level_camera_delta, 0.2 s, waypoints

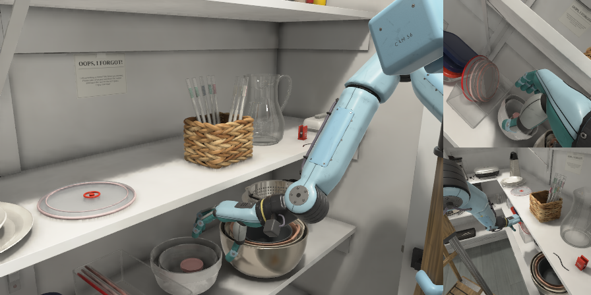R -16 441 810, -44 88 18, -81 -48 34, 74, tips 15 2 124, 21 91 125, 4 92 125, -13 92 122, -27 92 108. Camera 1614, 0 26 97, 100 0 0

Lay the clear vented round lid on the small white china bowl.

R517468433500488501501t500500500i500500500m500500500r500499500l500501500
